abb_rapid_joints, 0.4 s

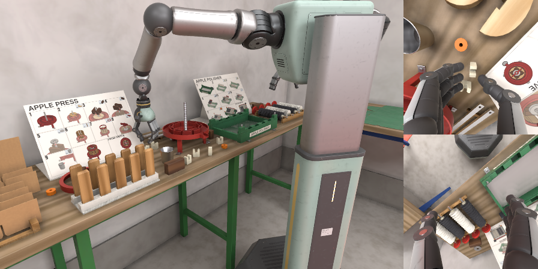R joints 112 27 -115 108 -70 14 79, 498 -119 234, 0 0 -100, 0 100 0, 126, tips 0 -75 145, 23 74 147, 0 74 147, -23 74 147. L joints 54 105 -92 96 -53 5 -30, 237 663 75, -1 0 -100, 38 92 0, 27, tips 0 23 145, 23 -22 146, 0 -22 146, -23 -22 146. Torso joints 827. Base. Camera -913 615 499, 93 -17 -34, -18 -98 -1
T_ROB_R: MoveAbsJ [111.6,26.6,-115.0,107.7,-70.1,13.9,79.2], vmax, fine, tool0;
T_ROB_R: g_MoveTo 126.1;
T_ROB_R: Set_thumb [0.0,-75.3,145.1];
T_ROB_R: Set_index [23.0,73.6,146.7];
T_ROB_R: Set_middle [0.0,73.6,146.7];
T_ROB_R: Set_ring [-23.0,73.6,146.7];
T_ROB_L: MoveAbsJ [54.3,104.7,-92.1,95.7,-52.8,5.1,-29.9], vmax, fine, tool0;
T_ROB_L: g_MoveTo 26.8;
T_ROB_L: Set_thumb [0.0,23.0,144.6];
T_ROB_L: Set_index [23.0,-21.5,146.2];
T_ROB_L: Set_middle [0.0,-21.5,146.2];
T_ROB_L: Set_ring [-23.0,-21.5,146.2];
Set_torso [827.0];
Set_base [0.0,0.0,0.0];

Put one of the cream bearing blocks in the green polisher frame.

T_ROB_L: MoveAbsJ [54.0,104.0,-92.7,95.2,-51.9,5.0,-29.8], vmax, fine, tool0;
T_ROB_L: g_MoveTo 28.2;
T_ROB_L: Set_thumb [0.0,23.8,144.8];
T_ROB_L: Set_index [23.0,-22.2,146.3];
T_ROB_L: Set_middle [0.0,-22.2,146.3];
T_ROB_L: Set_ring [-23.0,-22.2,146.3];
